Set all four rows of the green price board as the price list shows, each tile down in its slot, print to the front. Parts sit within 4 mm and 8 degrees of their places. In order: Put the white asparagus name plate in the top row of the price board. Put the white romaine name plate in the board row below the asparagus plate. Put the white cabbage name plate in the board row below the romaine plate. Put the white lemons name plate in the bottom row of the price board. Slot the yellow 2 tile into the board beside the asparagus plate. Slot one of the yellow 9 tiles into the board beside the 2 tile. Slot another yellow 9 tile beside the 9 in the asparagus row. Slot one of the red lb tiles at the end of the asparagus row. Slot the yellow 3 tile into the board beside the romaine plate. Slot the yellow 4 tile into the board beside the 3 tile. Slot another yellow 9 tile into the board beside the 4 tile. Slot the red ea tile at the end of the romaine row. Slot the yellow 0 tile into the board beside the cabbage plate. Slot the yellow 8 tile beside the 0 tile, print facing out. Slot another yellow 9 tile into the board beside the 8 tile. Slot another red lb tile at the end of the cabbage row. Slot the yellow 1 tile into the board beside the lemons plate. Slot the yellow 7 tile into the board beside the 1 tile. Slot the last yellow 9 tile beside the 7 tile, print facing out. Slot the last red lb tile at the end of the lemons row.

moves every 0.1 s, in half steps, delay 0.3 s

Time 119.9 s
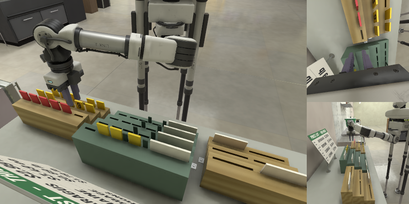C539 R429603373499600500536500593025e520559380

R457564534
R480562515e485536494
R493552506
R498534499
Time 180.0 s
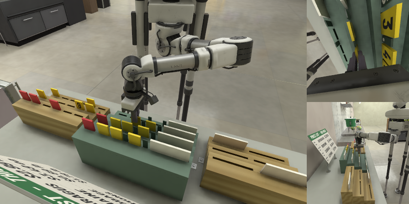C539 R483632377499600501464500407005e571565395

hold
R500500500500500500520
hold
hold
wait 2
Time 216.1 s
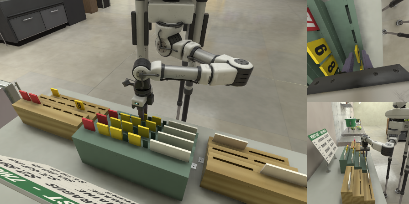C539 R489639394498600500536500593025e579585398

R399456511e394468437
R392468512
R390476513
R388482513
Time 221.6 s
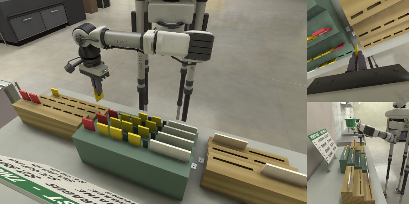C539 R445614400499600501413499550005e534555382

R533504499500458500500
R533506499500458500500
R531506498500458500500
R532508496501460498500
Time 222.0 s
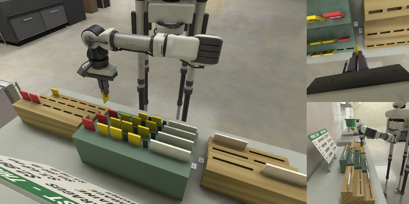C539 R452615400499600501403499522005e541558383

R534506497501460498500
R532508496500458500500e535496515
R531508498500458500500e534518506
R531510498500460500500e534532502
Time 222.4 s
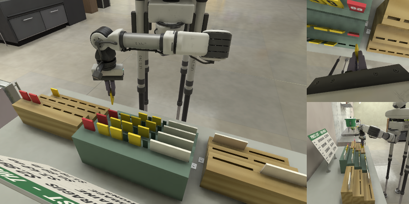C539 R459616399499600501401499489005e550555387

R532510496500460500500e534520508
R532512496500458500500
R531512498501458498500
R531514498501458498500
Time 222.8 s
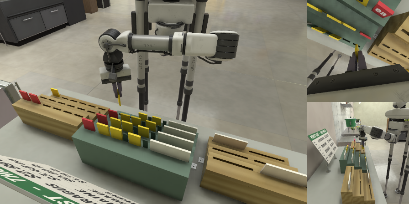C539 R465618399499600501407499464005e555558388

R529516497500460500500
R528518497500460500500
R525522498500458500500
R522524499500458500500
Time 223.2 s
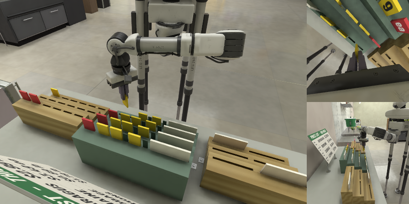C539 R471620398499600501421500438005e562557392

R518528499500458500500e518502510
R513530499500462500500
R507532499500468500500
R503536499500480500500
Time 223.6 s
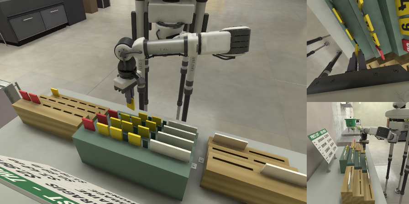C539 R477625398499600501443500418005e567556395

R500540500500490500500
R500536500
R500524500
R500510500
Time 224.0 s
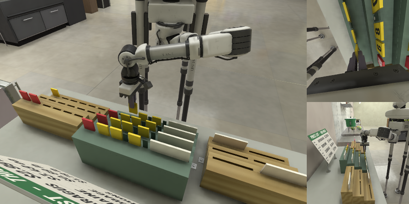C539 R479631398499600501463500407005e568557396

hold
hold
R500506500
R499514502
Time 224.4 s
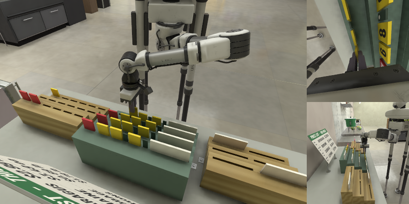C539 R479637398499600501464501407005e567559395

R499522502
R500524500
R500524500
R500520500
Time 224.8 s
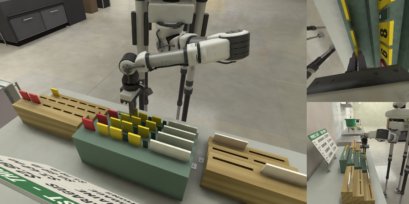C539 R479638398499600501464500407005e567559394

R500512500
hold
hold
R501504498500500500520
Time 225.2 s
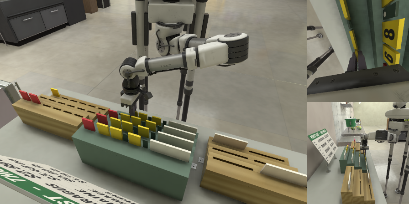C539 R479643398499600501464501407005e566561393

hold
hold
hold
hold
hold
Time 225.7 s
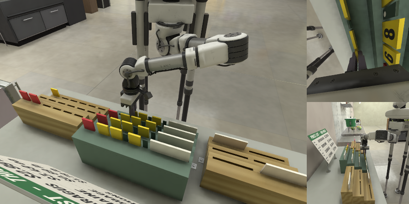C539 R479643398499600501464500407012e566561393

R500494500
R500484500
R497470501
R496456500
R488452502500506500500
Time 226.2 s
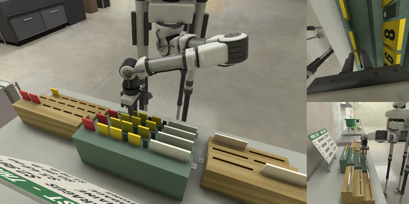C539 R479643398499600501464500407025e566561393

R480456502500516500500
R471462501500526500500
R467468501500534500500e473504482
R462472501500540500500
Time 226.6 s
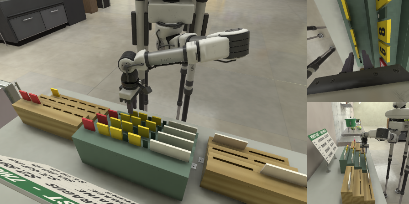C539 R478635398499600500463500407025e566557394

R460476502500542500500
R458480501500542500500
R455482503502542501500
R454484500500542500500
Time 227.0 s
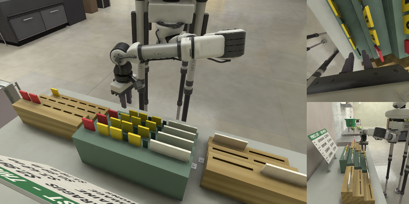C539 R470628398499600500440500420025e559557390

R454486502500542500500
R454488502499540502500
R454488502499540502500
R454490502500542500500
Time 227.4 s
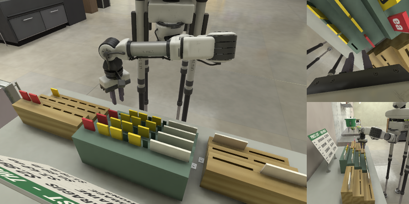C539 R462624398499600501421500438025e552558387

R454490502500542500500
R454490502500540500500
R454490500499540502500e454514486
R454492502499542502500e454518486
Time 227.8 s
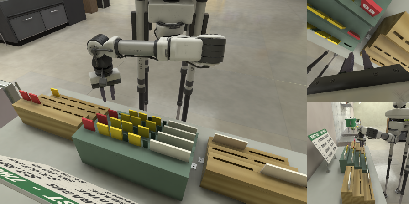C539 R453622399499600501407499464025e542559383

R454492502500542500500
R454492502500542500500
R454490502500540500500
R454490500500540500500
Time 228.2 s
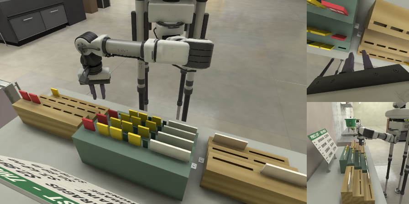C539 R443620399499600501400499493025e532561380

R454490500500540500500
R454492502499542502500
R454492502499542502500
R454492502499542502500
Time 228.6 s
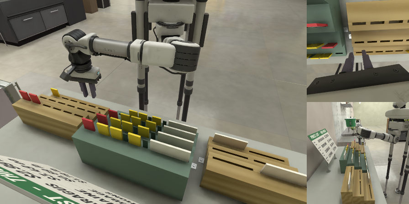C539 R432618399499600501403499525025e520563379

R454492502500540500500
R454492502500540500500
R454490502500542500500
R454490502499542502500
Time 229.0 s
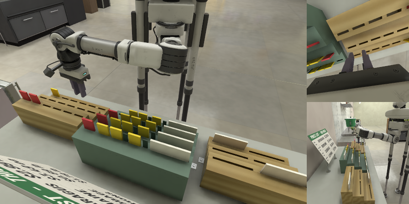C539 R424616399499600501413498550025e513564379

R454490502499542502500
R454492502500540500500
R454492502498540499500
R454492502498542499500
